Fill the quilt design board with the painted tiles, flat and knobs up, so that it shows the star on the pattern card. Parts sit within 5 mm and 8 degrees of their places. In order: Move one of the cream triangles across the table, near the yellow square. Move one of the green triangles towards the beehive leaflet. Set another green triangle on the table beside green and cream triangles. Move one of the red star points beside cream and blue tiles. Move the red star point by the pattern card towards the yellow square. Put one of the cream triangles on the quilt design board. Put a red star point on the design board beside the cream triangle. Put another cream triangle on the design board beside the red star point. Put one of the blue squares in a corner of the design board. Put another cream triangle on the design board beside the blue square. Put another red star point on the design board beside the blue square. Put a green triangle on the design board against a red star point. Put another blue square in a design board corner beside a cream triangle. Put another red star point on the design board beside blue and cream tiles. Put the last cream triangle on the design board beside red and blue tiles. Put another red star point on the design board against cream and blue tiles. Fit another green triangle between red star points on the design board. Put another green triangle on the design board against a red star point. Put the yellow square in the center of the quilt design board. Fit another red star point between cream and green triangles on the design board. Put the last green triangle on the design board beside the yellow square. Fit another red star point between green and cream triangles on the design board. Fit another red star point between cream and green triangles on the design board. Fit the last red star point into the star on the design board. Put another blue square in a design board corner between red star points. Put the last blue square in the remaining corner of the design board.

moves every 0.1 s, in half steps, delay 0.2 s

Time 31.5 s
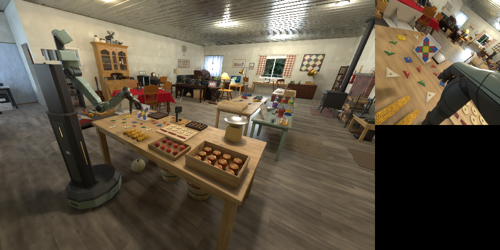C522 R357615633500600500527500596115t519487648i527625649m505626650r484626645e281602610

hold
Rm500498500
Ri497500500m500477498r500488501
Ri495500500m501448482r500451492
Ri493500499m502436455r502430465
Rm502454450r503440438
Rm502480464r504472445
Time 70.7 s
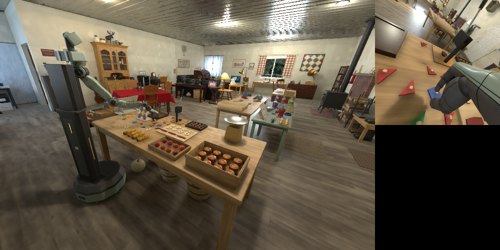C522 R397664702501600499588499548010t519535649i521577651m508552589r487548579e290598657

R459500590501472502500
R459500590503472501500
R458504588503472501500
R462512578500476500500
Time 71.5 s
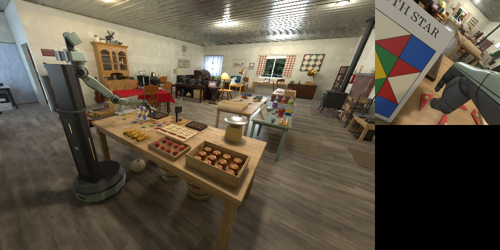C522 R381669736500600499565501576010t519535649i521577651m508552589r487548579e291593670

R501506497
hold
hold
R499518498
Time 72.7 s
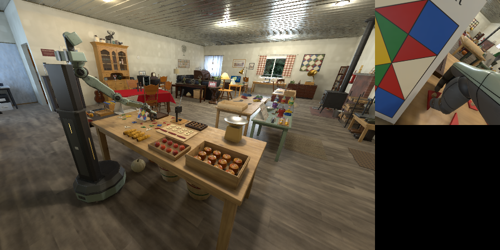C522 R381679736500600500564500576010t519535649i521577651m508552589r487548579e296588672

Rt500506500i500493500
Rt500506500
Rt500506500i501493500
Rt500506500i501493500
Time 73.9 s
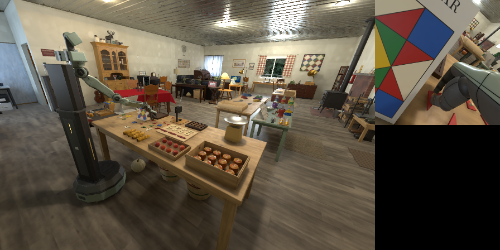C522 R381674736501600500564500576000t520542649i522568651m508552584r487548575e293591671

R500406500i501494498m500501497r500501498
R501398502
R500394500
R500392500
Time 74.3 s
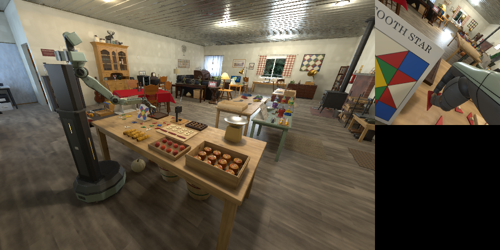C522 R381653736501600500565499576000t520542649i522568651m508553580r487549572e289595669

R501392502
R501392502r499501499
R498394505
R497394512499498503500
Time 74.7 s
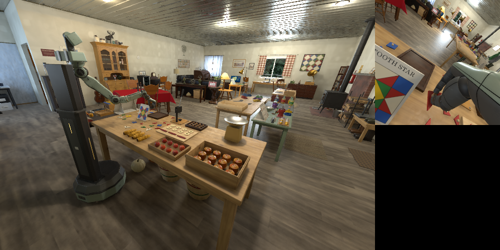C522 R381630736501600500565499576000t520542649i522568651m508553580r487550572e291593670

R487416536499494503500
R475450568500488500500
R467494584500486500500
R466530587498488501500
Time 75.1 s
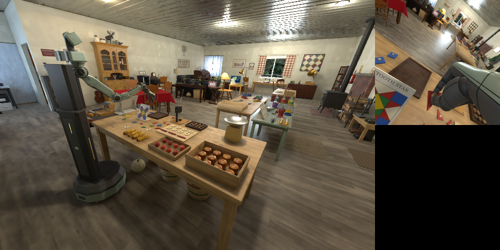C522 R378613743501600500561499579000t520542649i522568651m508553580r486550571e294587676

R464548586501488502500
R461550585503488501500
R453546582502490499500
R444538581501492497500
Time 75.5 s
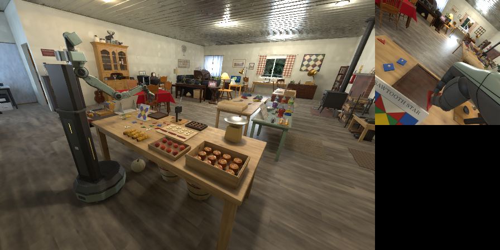C522 R370622762499600500553501585000t520542649i522568651m508553580r486550571e292584684

R432524580
R425510572
R416502563
R410500555500502500500
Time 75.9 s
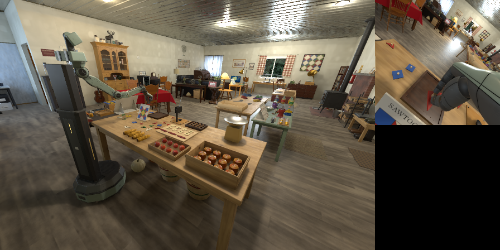C522 R356627780500600500550500586000t520542649i522568651m508553580r486550571e285585691

R405506542
R403512532
R400524520
R399532509
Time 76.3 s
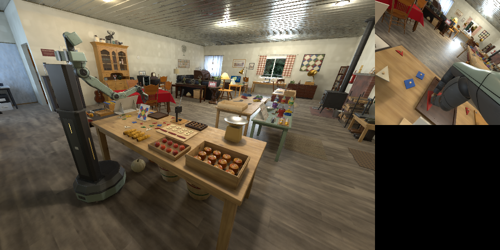C522 R336629789501600500551500586000t520542649i522568651m508553580r486550571e273591694

R403542499
R411554496501498502500
R426570495
R441584495500498500500
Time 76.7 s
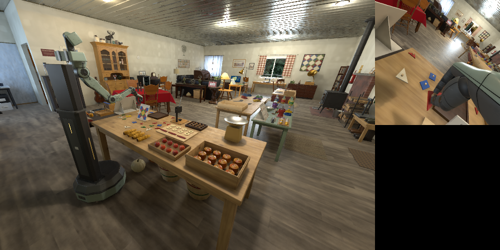C522 R315637790501600500551500586000t520542649i522568651m508553580r486550571e261600689

R459594496500498500500
R475602498
R488600499
R497590499
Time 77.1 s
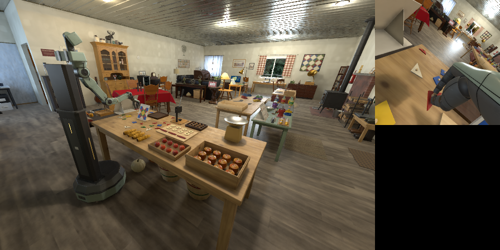C522 R305658790501600500550500587000t520542649i522568651m508553580r486550571e254605685

R500574500
R502556499
R503532501
hold
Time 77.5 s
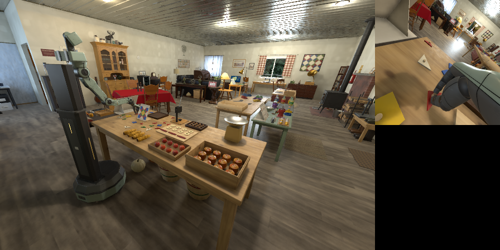C522 R304675789500600500550500587000t520542649i522568651m508553580r486550571e254604685

R500500500
hold
hold
R502502499
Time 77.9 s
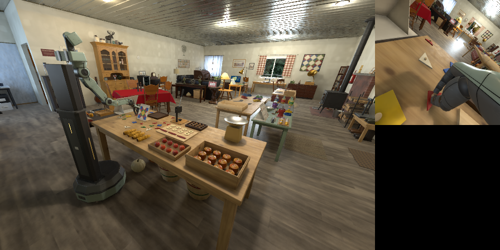C522 R304676790500600500550500587000t520542649i522568651m508553580r486550571e254604685

R502508499
R500510500
R500508500
R500506500
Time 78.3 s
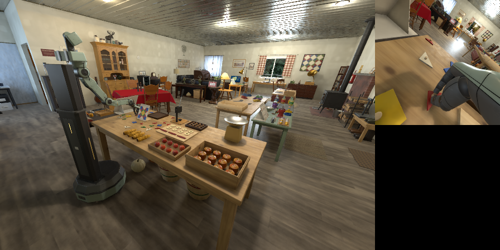C522 R304678789500600500550500587000t520542649i522568651m508553580r486550571e255604686

R500506500
R500504500
R500502500
hold
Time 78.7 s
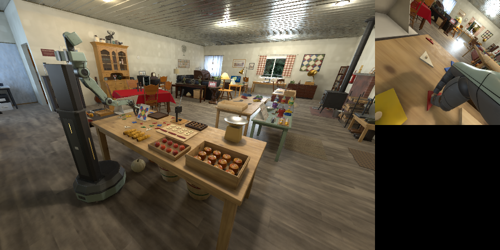C522 R304679790500600500550500587000t520542649i522568651m508553580r486550571e255604686

hold
R500498500t501505499i501496499
Rt500501500i500499500
R500498500t500499500i500501500
hold
Rt500499500i500501500
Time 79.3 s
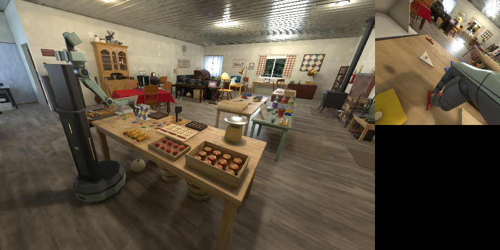C522 R304679790500600500550500587001t519541649i522569651m508553580r486550571e255604686

Rt500499500i500501500
Rt500496500i499504500
R500494500t500494499i499507499m500500503r500499503
R499472498t500496499m500499506r500498505
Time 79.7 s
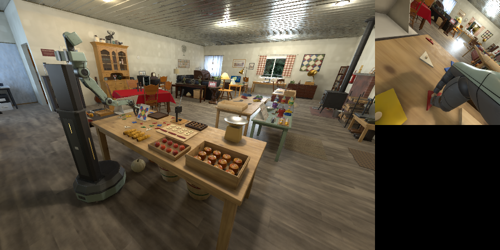C522 R304679790500600500550500587003t519540649i522570651m508553580r486550571e255604686

R497450493500502500500m500499506r500499506
R491442475500512500500m500499505r501499505
R483446457498522501500t500501500m500500503
R477460442498530501500m500500503r500500502
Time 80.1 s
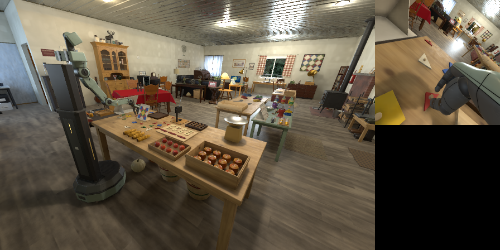C522 R304671788501600501551499586010t519535648i521577650m508552586r486549577e253607682

R474474435498534501500
R476486430498536501500r500500501
R478492429498536501500
R480496426498536501500
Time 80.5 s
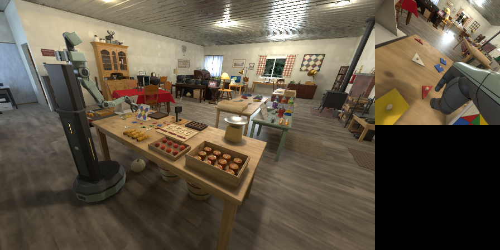C522 R299663775500600501570499572010t519536648i521577650m508552589r486549579e245613670

R484498424498536501500
R492498423498536501500
R499498419498538501500
R508502414498538501500
